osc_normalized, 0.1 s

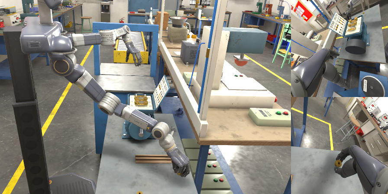R 556 -552 796, 0 0 -100, 64 -77 0, 19, tips 15 30 124, 24 65 125, 6 65 125, -10 41 58, -21 41 52. L 593 299 1093, 0 0 -100, -34 94 0, 96, tips 15 12 123, 21 -106 124, 4 -106 125, -13 -107 122, -28 -104 102. Base. Camera 10 -1350 1631, 36 83 -42, 93 -37 5

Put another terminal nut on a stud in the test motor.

[0.000, 0.000, 0.000, 0.000, 0.000, 0.000, 0.90, 0.000, 0.000, 0.000, 0.000, 0.000, 0.000, 0.001, -0.006, 0.000, 0.000, 0.000, 0.000, 0.000, 0.000, 0.000, 0.000, 0.000, 0.000, 0.000, 0.000, 0.000, -1.00, 0.000, 0.000, 0.000, 0.000, 0.000, 0.000, 0.000, 0.000, 0.000, 0.000, 0.000, 0.000, 0.000, 0.000, 0.000, 0.000, 0.000, 0.000]
